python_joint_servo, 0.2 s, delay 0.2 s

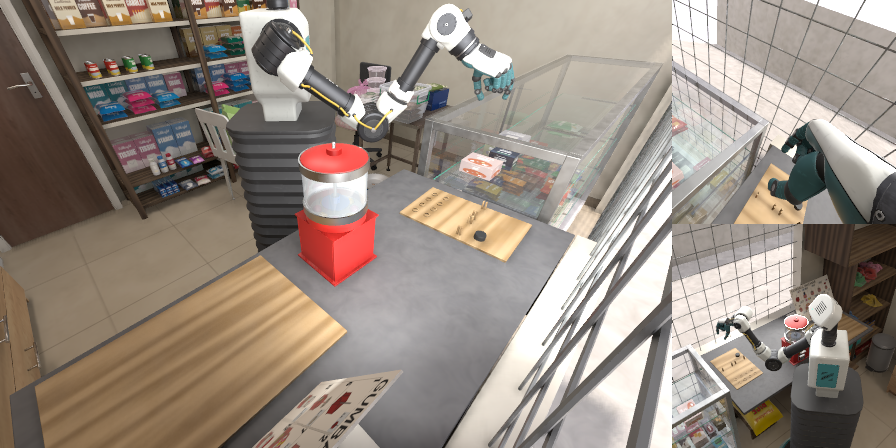R joints 47 -7 105 -17 -102 28, 583 -216 354, 30 18 -94, 84 -52 17, 27, tips 15 18 125, 15 76 126, 6 44 74, -10 40 66, -21 39 59. Torso joints 432. Base. Camera 211 -1079 584, -5 79 -61, 100 4 -3
arm.servo_j([0.812, -0.123, 1.840, -0.296, -1.780, 0.487])
arm.gripper.move(0.027)
arm.move_thumb(0.015, 0.018, 0.125)
arm.move_index(0.015, 0.076, 0.126)
arm.move_middle(0.006, 0.044, 0.074)
arm.move_ring(-0.010, 0.040, 0.066)
arm.move_little(-0.021, 0.039, 0.059)
torso.move(0.432)
base.move(0.000, 0.000, 0.000)

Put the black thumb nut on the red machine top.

arm.servo_j([0.707, -0.016, 1.810, -0.221, -1.713, 0.495])
arm.move_index(0.015, 0.077, 0.126)
arm.move_little(-0.021, 0.039, 0.058)
